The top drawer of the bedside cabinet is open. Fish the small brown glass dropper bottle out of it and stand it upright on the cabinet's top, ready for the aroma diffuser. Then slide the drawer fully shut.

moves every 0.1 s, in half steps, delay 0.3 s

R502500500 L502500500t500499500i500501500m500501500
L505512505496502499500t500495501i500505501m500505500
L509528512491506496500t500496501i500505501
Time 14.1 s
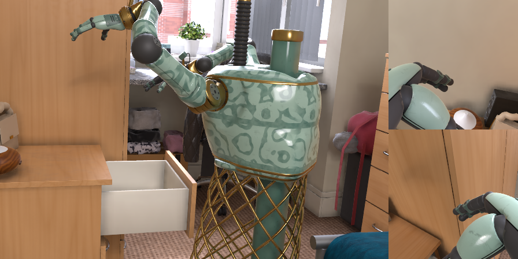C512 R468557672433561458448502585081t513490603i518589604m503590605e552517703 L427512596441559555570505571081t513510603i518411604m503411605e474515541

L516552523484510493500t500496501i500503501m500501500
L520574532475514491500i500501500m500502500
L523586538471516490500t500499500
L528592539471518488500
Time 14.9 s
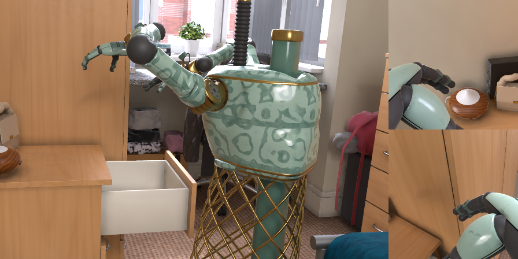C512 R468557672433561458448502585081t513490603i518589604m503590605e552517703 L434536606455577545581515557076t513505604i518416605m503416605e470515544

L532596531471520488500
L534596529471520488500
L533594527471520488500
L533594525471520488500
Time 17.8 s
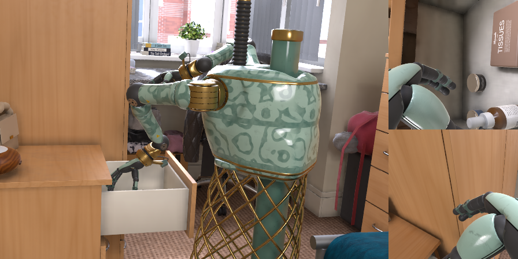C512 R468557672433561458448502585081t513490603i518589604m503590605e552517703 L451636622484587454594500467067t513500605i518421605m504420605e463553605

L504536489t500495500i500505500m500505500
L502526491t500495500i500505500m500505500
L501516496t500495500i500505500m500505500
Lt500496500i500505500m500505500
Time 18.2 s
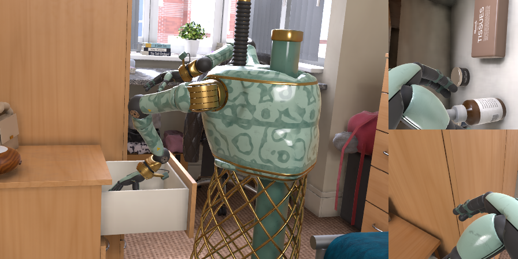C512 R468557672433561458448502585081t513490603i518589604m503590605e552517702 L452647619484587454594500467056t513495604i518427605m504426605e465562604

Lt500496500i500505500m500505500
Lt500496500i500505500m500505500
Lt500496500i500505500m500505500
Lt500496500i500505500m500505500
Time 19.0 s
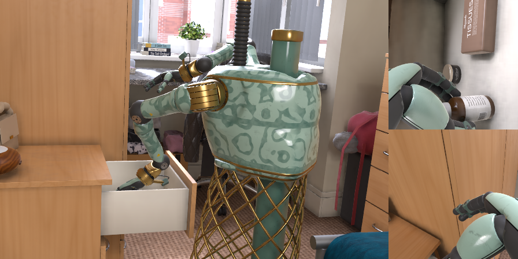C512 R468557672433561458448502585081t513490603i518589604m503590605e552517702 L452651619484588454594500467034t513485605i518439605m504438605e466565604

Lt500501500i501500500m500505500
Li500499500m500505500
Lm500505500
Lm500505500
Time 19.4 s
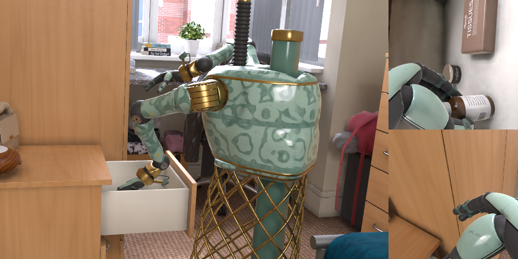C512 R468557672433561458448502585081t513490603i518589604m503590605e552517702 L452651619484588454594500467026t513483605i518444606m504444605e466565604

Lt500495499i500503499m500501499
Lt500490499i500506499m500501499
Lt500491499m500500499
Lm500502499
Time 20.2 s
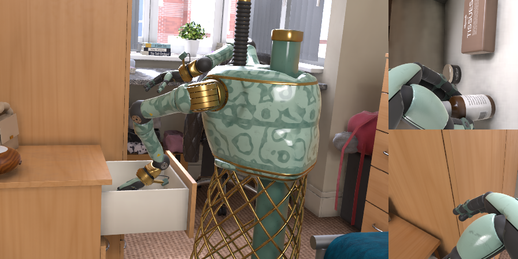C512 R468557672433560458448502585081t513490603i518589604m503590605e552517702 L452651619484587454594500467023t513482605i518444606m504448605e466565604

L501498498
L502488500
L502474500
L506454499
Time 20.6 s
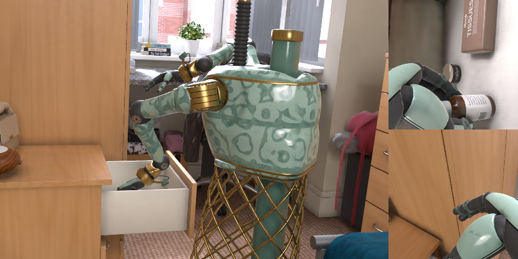C512 R468557672433561458448502585081t513490603i518589604m503590605e552517702 L452651618484588454594500467022t513481604i518445605m504449605e466565604

L508434500
L511416502t501489498i499508498
L511402502t502487497m500503498
L506394501i499509497e488418484
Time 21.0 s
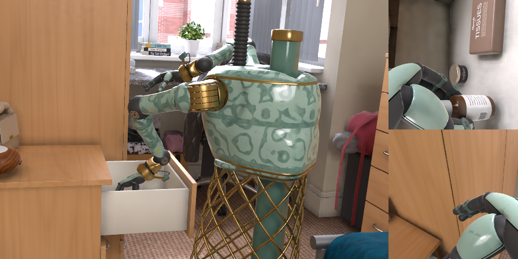C512 R468557672433561458448502585081t513490603i518589604m503590605e552517702 L453645618484588455594500467022t513481604i518445605m504449605e464560604

L500394500t502486497i499511497m500505499e490420474
L489398496t501486497m500504499
L476402493
L460414487
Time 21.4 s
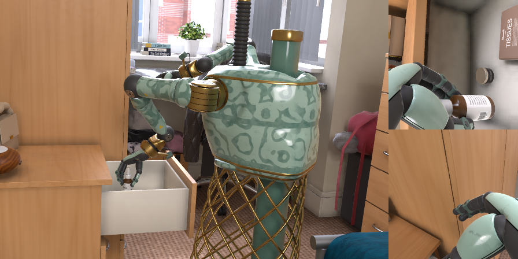C512 R468557672433560458448502585081t513490603i518589604m503590605e552517703 L454624619484588455594500467021t513481604i518444605m503449604e461543602

L444430482
L427446478
L414460475
L410476474
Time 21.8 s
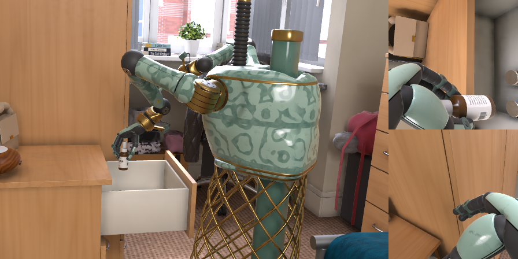C512 R468557672433560458448502585081t513490603i518589604m503590605e552517702 L449603618484588455594500467021t513481604i518445605m503450605e460527592

L412488476
L423500477
L433510479
L449518483
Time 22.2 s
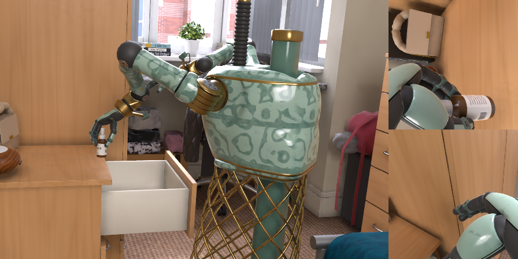C512 R468557672433560458448502585081t513490603i518589604m503590605e552517703 L431594614485588455594500467021t513481604i518445605m503450605e459521580

L462524488
L480526492
L491522496e491524504
L498514499500502500500
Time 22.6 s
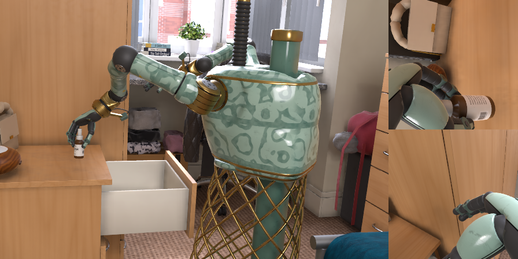C512 R468557672433561458448502585081t513490603i518589604m503590605e552517703 L416595609484588454594500467021t513481604i518445605m503450605e457525576

hold
hold
hold
hold
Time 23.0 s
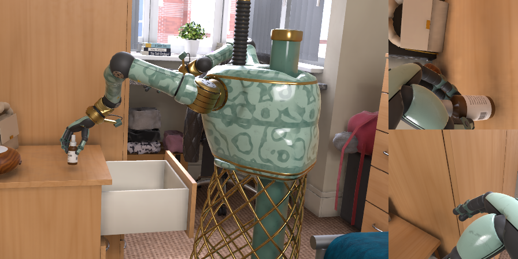C512 R468557672433561458448502585081t513490603i518589604m503590605e552517703 L412600609484588454594500467021t513481604i518445605m503450605e455529576

L503506497506500499500
L501512498511500495500
L501514498513500495500
L501512498512500497500
L501510498
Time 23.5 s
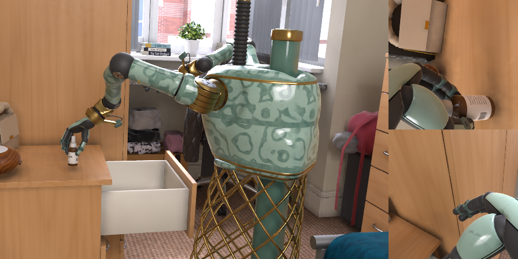C512 R468557672433561458448502585081t513490603i518589604m503590605e552517703 L412601609485589457594500466021t513481604i518445605m503450605e455529576

L502508500
hold
hold
L501502498500500498500
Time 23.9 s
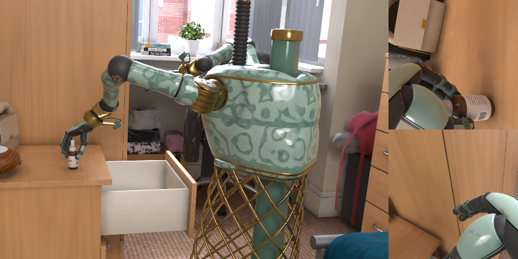C512 R468557672433561458448502585081t513490603i518589604m503590605e552517703 L412604609487592463594500466021t513481604i518445605m503450605e455531573

hold
hold
Lt500489498i500508498m500502500
Lt500496500i500503500m500501500
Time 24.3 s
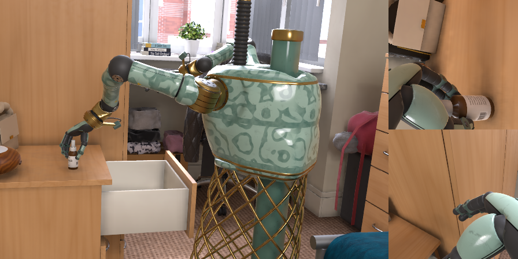C512 R468557672433561458448502585081t513490603i518589604m503590605e552517703 L412604609487592462594499466021t513481604i518445605m503450605e455531573

L501504498t500501500i500499500m500499500
Lt500502500i500498500m500498500
Lt501503500i500497500m500496500
Lt501504500i500496500m500495500
Lt500510500i500488500m500484500
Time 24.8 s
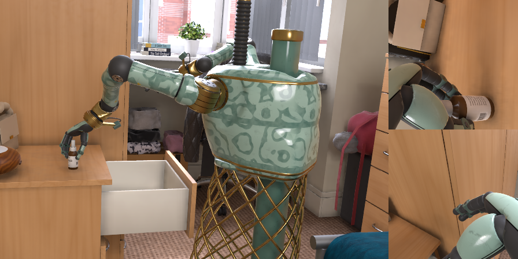C512 R468557672433561458448502585081t513490603i518589604m503590605e552517703 L412604609487592462594499466023t512482605i518444606m503450605e455531573

Lt500514500i500484500m500479500
Lt500509500
hold
hold
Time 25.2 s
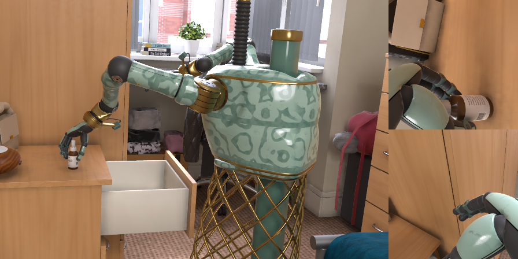C512 R468557672433561458448502585081t513490603i518589604m503590605e552517703 L412604609488592462594499466034t513487605i518438606m503442605e455531573

hold
hold
hold
R504516509501504498500 L506484509
R507536521503508493500 L513468520
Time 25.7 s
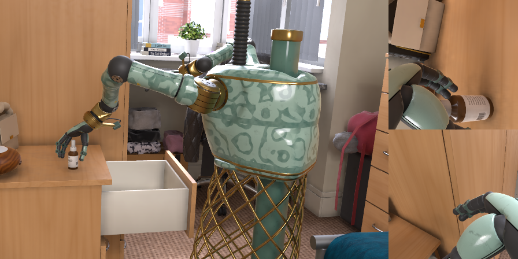C512 R468557672433561458448502585081t513490603i518589604m503590605e552517703 L412604609487592462594499466058t513496605i518426606m503425605e455531573

R510558533502512489500 L519448526
R514574542503514487500 L523432527
R519582545507516486500 L525424519
R525584543509516486500 L529420508
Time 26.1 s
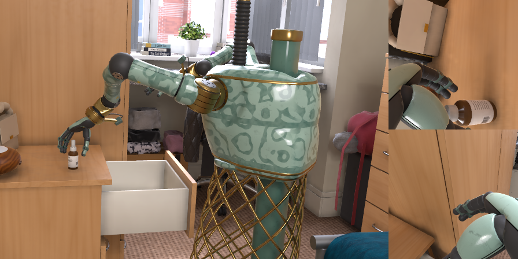C512 R469563675433563461451503587081t513490603i518589604m503590605e551518703 L414600611487592462594499466058t513496605i518426606m503425605e455529574

R532582540509516486500 L529420491
R538580538509514486500 L530424479e519470469
R545580533509514486500 L528436473
R550578527511512485500 L524446470
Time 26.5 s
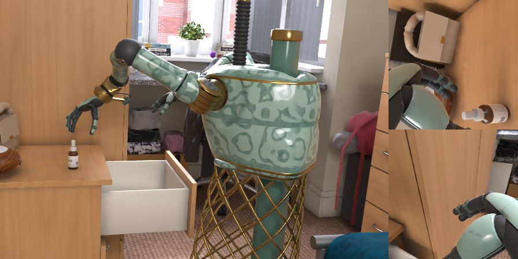C512 R473581685436572472462503592081t513490603i518589604m503590605e549525706 L419582615487592462594499466058t513496605i518426606m503425605e459520574

R554578520511508485500 L518460471
R559576513511506485500e496544507 L515472476
R562574500511500485500e493544506 L509486486
R562574485511492485500e488546503
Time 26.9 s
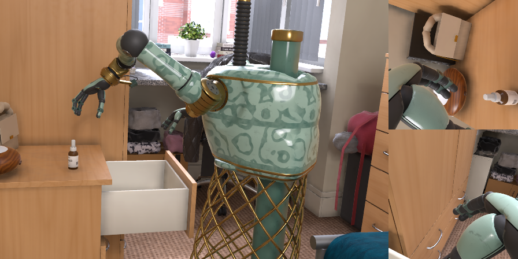C512 R483599693442580482471500596081t513490603i518589604m503590605e548533709 L425569609487592463594500466058t513496605i518426606m503425605e464513565

R559570470507484488500
R555564454504478491500
R549554439501472494500
R541544429497468497500
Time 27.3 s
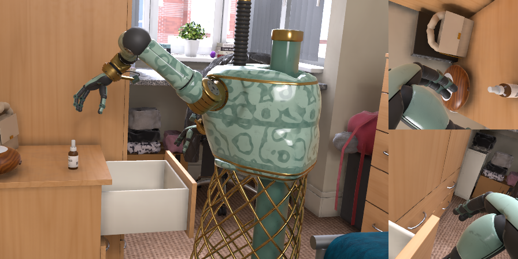C512 R497616692451586488468496595081t513490603i518589604m503590605e547543710 L426566607487592462594499466058t513496605i518426606m503425605e465511562

R532536425494466499500
R526528426492468502500
R520518436493472504500
R515512443493474504500
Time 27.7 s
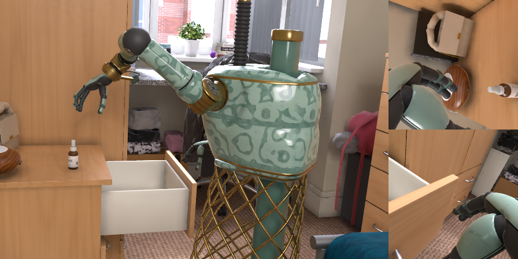C512 R507627678458588478448497586081t513490603i518589604m503590605e543555709 L426566607487592462594499466058t513496605i518426606m503425605e465512562

R512508456493480506500
R509506469495486505500
R504502483
R501500494498498500500
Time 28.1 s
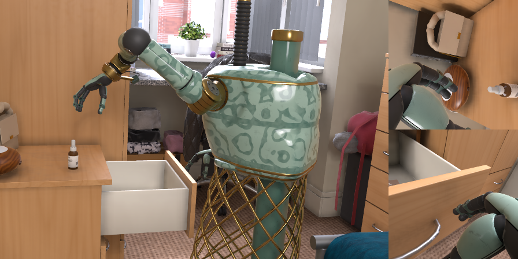C512 R511631664461585465432499573081t513490603i518589604m503590605e539563706 L426566607487592462594499466058t513496605i518426606m503425605e465512562

hold
hold
R491500496
R480500492500500498500
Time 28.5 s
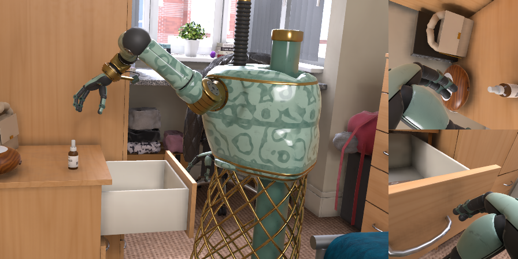C512 R511631660462584461428500570081t513490603i518589604m503590605e538566704 L426566607487592462594499466058t513496605i518426606m503425605e465512562

R467500489
R457500485
R447500484499500502500
R434500481
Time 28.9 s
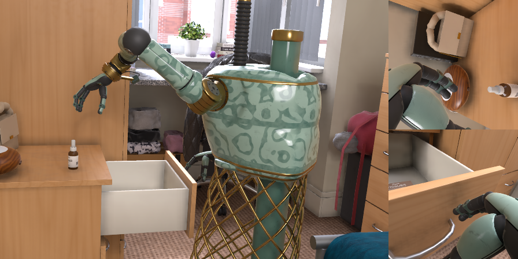C512 R508631660462584461428501570081t513490603i518589604m503590605e537565704 L426566607487592462594499466058t513496605i518426606m503425605e465512562

R425500479499500502500 L500500498
R425500477497500505500i503503499
R425500477
R427500476497498503500
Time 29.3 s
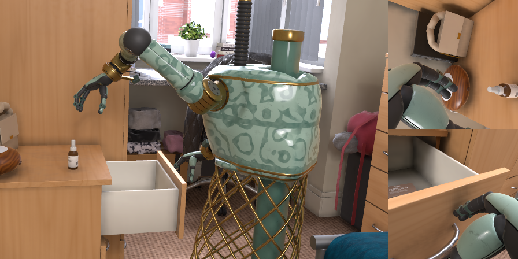C512 R496631656461583460429501570081t513490603i516587605m503590605e529564701 L426566607487592462594499466058t513496605i518426606m503425605e465512562

R427500476497498503500i504504499
R427500478497500505500i504504499
R427498478e475504473
R427498478499498504500e475502471
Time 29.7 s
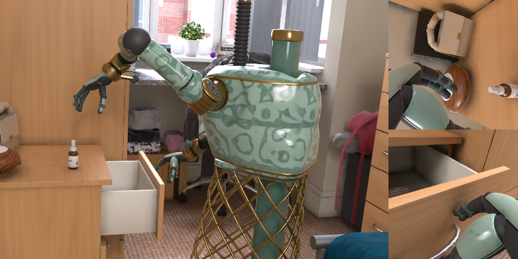C512 R479632651460581458429501570081t513490603i516588605m503590605e521563696 L426566607487592462594499466058t513496605i518426606m503425605e465512562

R431500479497498505500i504504499
R434500481
R441500483499500502500
R447498484499500502500
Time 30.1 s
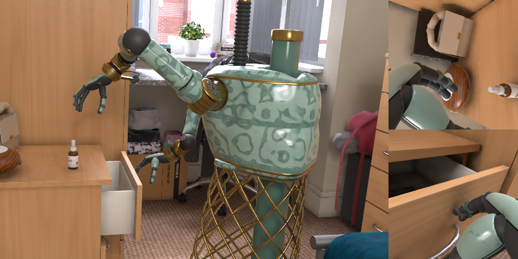C512 R462632647458580457429500570081t513490603i517588604m503590605e514563689 L426566607487592462594499466058t513496605i518426606m503425605e465512562

R453498484499500504500i502503499
R458498487499498504500 L502500500
R465500490499498502500
R469500491i501503499
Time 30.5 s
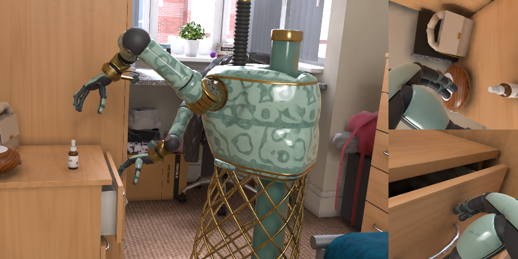C512 R449632643457578456429501570081t513490603i519589604m503590605e509563682 L426566607487592462594499466058t513496605i518426606m503425605e465511562

R476500493
R483500496499500502500i500501500
R489498496i498498501
R494498499i499498501
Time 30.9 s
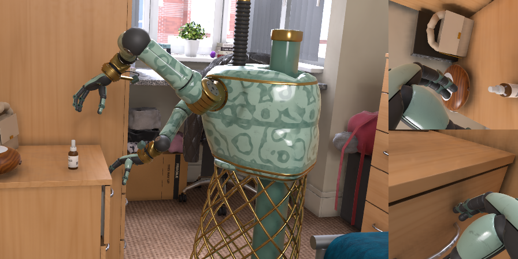C512 R441632641456577455428500570081t513490603i520591603m503590605e506564676 L426566607488592462594499466058t513496605i518426606m503425605e465512562

R496500499
Ri501500500
Ri502500500
hold
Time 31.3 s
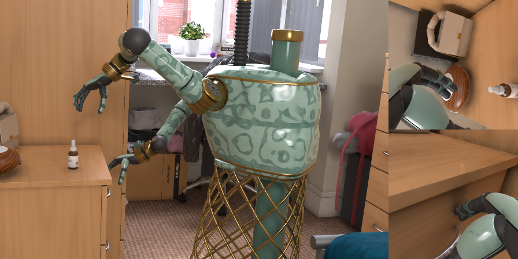C512 R439631640455577454429500570081t513490603i516589604m503590605e506565674 L426566607487592462594499466058t513496605i518426606m503425605e465511562

R504502499i503501500
R523500503i503502500
R544494510i503502499
R559482517i500501500
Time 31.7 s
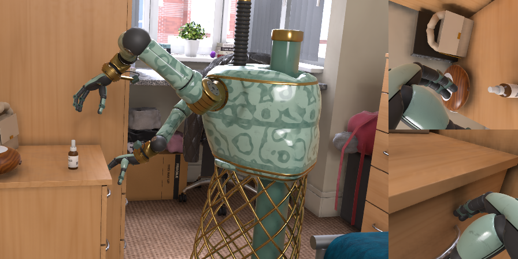C512 R438631640455577455429500571081t513490603i516588605m503590605e505565674 L426566607488592462594499466058t513496605i518426606m503425605e465512562

R566474519i499501500
R558470517
R544468514
R533472509e515482527
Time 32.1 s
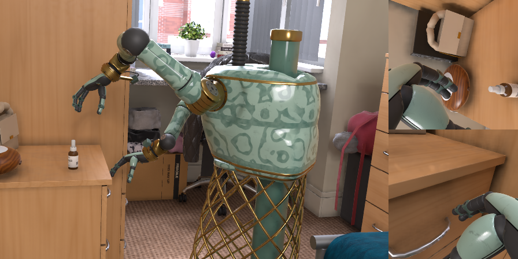C512 R448629643455577454429500570081t513490603i519588605m503590605e508563680 L426566607488592462594499467058t513496605i518426606m503425605e465511562

R524478507
R513486503
hold
hold
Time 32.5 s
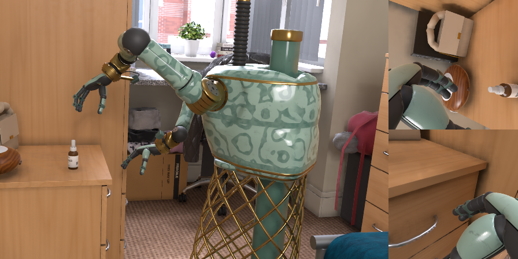C512 R456623645455577454429500570081t513490603i518588605m503590605e511558688 L426566607488592462594499466058t513496605i518426606m503425605e465512562

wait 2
R504500501
hold
R504500501
hold
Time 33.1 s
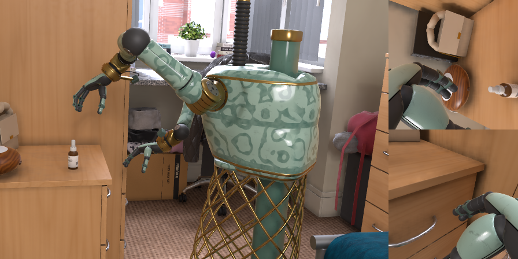C512 R457621645455577454428500570081t513490603i518588605m503590605e512557689 L426566607488592462594499466058t513496605i518426606m503425605e465512562

hold
hold
hold
hold
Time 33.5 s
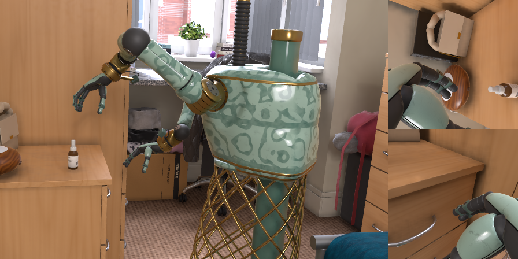C512 R458622646455577454428500570081t513490603i518588605m503590605e512557689 L426566607488592462594499466058t513496605i518426606m503425605e466512562

hold
hold
hold
hold
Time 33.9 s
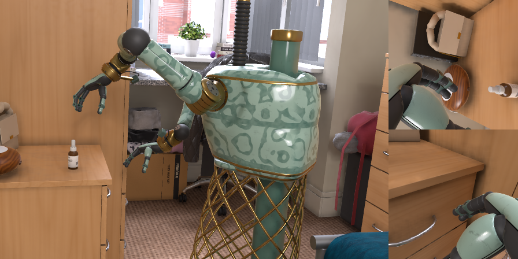C512 R458622646455577454428500570081t513490603i518588605m503590605e512557689 L426566607488592462594499466058t513496605i518426606m503425605e465512562

done
